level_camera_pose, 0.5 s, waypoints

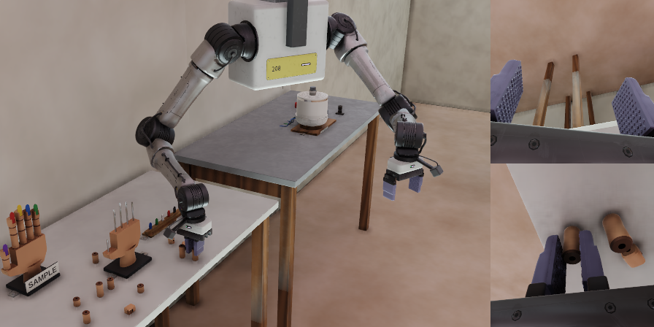R -150 899 1508, 0 100 0, -87 0 49, 18. L 461 706 1516, 0 100 0, -85 0 -53, 94. Camera 1719, 0 38 93, 100 0 0
R462725627500600500413500549018 L615677629500600500415500447094

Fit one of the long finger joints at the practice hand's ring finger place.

R434685624500600500413500549000
